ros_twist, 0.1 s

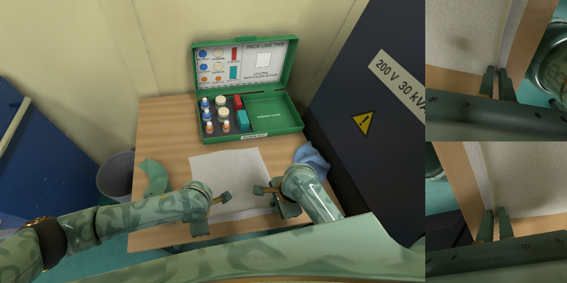R 243 -248 14, 0 4 -100, 100 -3 0, 11. L 247 -3 13, 0 -3 -100, -100 2 0, 10. Base. Head -11 56. Camera 110 -14 660, 55 -11 -83, -20 -98 0

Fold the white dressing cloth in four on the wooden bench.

right_twist: {linear: {x: 0.015, y: 0.006, z: 0.000}, angular: {x: 0.01, y: 0.08, z: 0.01}}
right_gripper: {position: 0.008}
left_twist: {linear: {x: 0.003, y: 0.000, z: 0.000}, angular: {x: -0.02, y: -0.06, z: -0.02}}
left_gripper: {position: 0.007}
cmd_vel: {linear: {x: 0.000, y: 0.000}, angular: {z: 0.00}}
head: {pan: 0.00, tilt: 0.00}
